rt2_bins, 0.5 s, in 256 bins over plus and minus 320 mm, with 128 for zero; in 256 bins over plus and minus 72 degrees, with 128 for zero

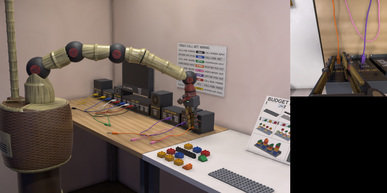R 687 -562 855, 16 -1 -99, 7 100 1, 27. Base. Camera -850 -1828 1451, 66 72 -21, 74 -68 0

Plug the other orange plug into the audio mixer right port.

0 121 130 148 128 128 132 203 128 128 128
